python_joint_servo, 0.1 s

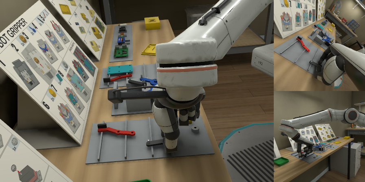R joints -28 63 39 -74 133 89, 690 217 812, 0 0 -100, -35 -94 0, 0, tips 24 52 155, 26 79 157, 9 62 93, -14 58 83, -30 57 75. Torso joints 411. Camera 914 695 1255, -28 -82 -50, -93 36 -9
arm.servo_j([-0.488, 1.102, 0.688, -1.286, 2.330, 1.545])
arm.gripper.move(0.000)
arm.move_thumb(0.024, 0.052, 0.155)
arm.move_index(0.026, 0.079, 0.157)
arm.move_middle(0.009, 0.062, 0.093)
arm.move_ring(-0.014, 0.058, 0.083)
arm.move_little(-0.030, 0.057, 0.075)
torso.move(0.411)

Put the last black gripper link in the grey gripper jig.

arm.servo_j([-0.480, 1.041, 0.770, -1.263, 2.269, 1.555])
arm.move_thumb(0.025, 0.060, 0.152)
arm.move_index(0.027, 0.072, 0.153)
arm.move_middle(0.009, 0.063, 0.090)
arm.move_ring(-0.015, 0.059, 0.080)
arm.move_little(-0.030, 0.058, 0.073)
